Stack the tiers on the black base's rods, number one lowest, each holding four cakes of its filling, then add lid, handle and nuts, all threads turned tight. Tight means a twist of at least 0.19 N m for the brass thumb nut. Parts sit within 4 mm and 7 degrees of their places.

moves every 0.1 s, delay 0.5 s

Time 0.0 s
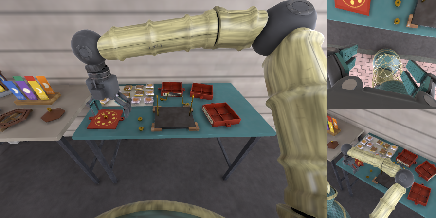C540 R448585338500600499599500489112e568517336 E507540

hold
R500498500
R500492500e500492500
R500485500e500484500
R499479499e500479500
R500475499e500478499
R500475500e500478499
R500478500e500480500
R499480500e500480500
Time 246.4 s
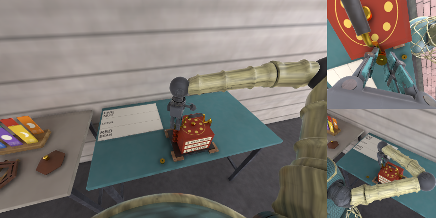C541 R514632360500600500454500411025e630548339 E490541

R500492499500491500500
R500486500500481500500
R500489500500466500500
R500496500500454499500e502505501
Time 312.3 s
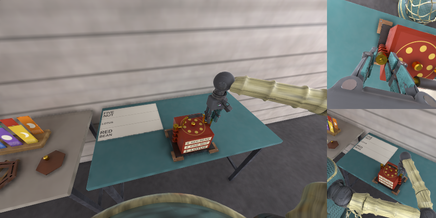C541 R564632372500600500402500480032e664570305 E490541

R499496499500460500500
R500500499500456500500
R500500500500456500500
R500500500500456499500
R499499500500455499500
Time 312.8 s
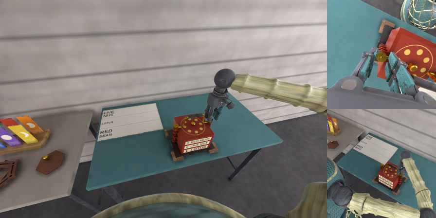C541 R564628373500600500407500462032e664570304 E490541

R499499500500455500500e499503501
R499498500500459500500
R500493499500475500500
R499484499500491500500
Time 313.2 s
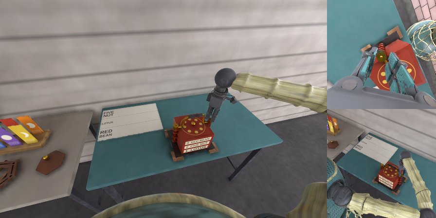C541 R564628372500600500450500413032e664570304 E490541

R497474499500496500500
R495467499500495499500
R489469497500490499500
R482475496499484500500
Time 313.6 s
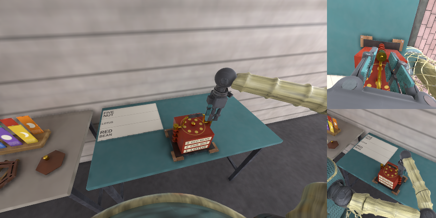C541 R564627372500600500510500400032e664571304 E490541

R477481495499481500500
R474485494500481500505e487492518
R472489493500481500500e487495519
R471492493500481500500e484491520
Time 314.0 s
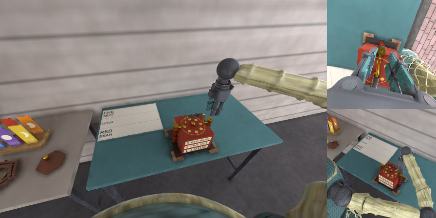C541 R563615372500600501519501402032e664567305 E490541

R470494493500482500500e483490520
R470496493500482500500e484491519
R470499493500481500500e483494520
R470501493500481500500
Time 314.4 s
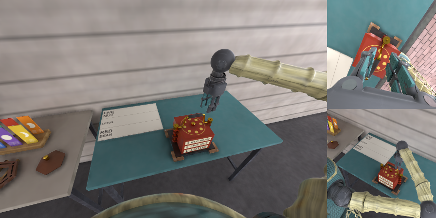C541 R553607370500600500546500411037e659563311 E490541

R470504492500481500500
R470506492500481500500
R471508493500481500500
R472510494499481500500
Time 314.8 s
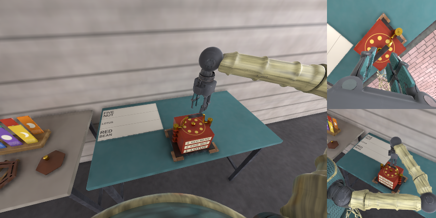C541 R540605367500600500569500428037e652559320 E490541

R474514494499481501500
R477518494500482501500e484507516
R482523496500484500500e486511515
R487527497500486500500e489513512
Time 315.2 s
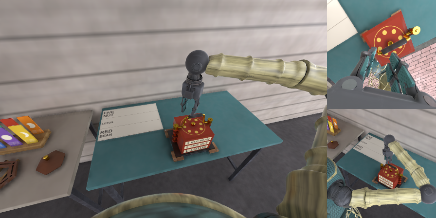C541 R527607363501600500587500451037e644557329 E490541

R493531498500492500500
R498533499
R500528500
R500519500501500501500
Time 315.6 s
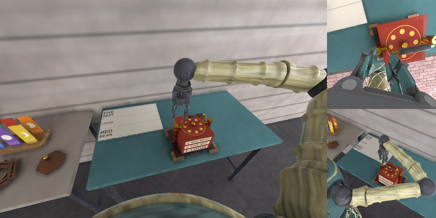C541 R516614361500600500597500477037e636557337 E490541

R500510499
R500503499500500500500
hold
R499499500500500500464
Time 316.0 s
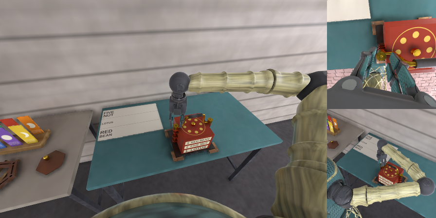C541 R514628360501600500599499487037e632563341 E490541

hold
hold
hold
hold
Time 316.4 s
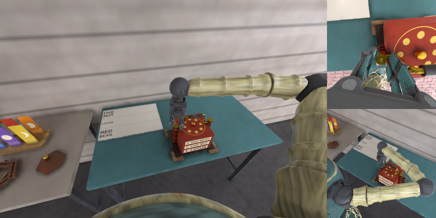C541 R514632360500600500599500487037e633565341 E490541

hold
hold
R500500500500521500500e500501500
R500500500500542500500
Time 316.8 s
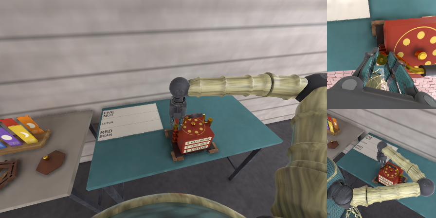C541 R514632360500600500599500487025e633565341 E490541

R500500500500550500500
R500500500500551501500e500498499
R500499500501550501500
R500499500501550501500e500499499
R499499500500551500500
R499499500500551500500
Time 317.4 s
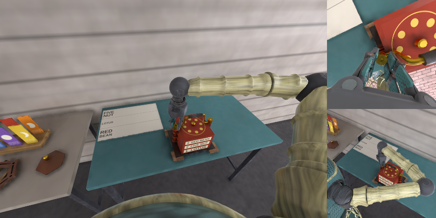C541 R514632360500600500586500449025e633565341 E490541

R499499500501538500500
R500499500501518500500
hold
hold
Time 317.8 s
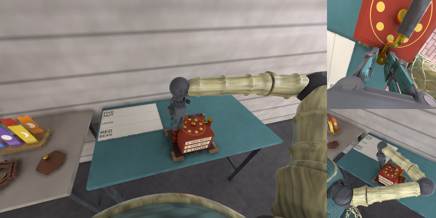C541 R514632360500600500527500404025e633563341 E490541

hold
hold
hold
R500499499
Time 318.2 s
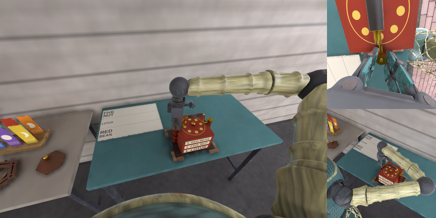C541 R514632360500600500486500401026e632561341 E490541

hold
R500499499500502500500
hold
hold
hold
R500499499500502500510
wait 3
R500496500e500502500
R500490500
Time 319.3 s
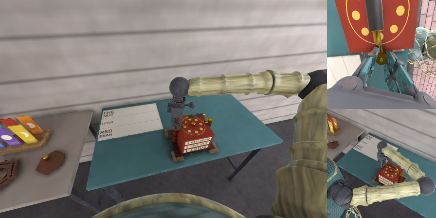C541 R514632360500600500485500401026e632561341 E490541

R498478500
R496464500500499500500
R490456501500497500517e493480501
R484453502500494500500e485480506
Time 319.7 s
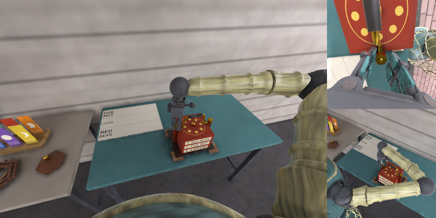C541 R514632360500600500484500401036e632561341 E490541

R480452503500492500531e481478508
R478451504500492500500e479476508
R479453503500492499520e478477508
R480456503500493499500
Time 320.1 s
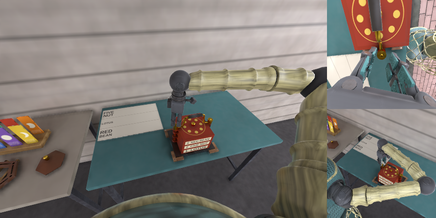C541 R513622360500600500484500401036e632558340 E490541

R483464503500494500509
R489476502500496500500
R494487501500498500500
hold
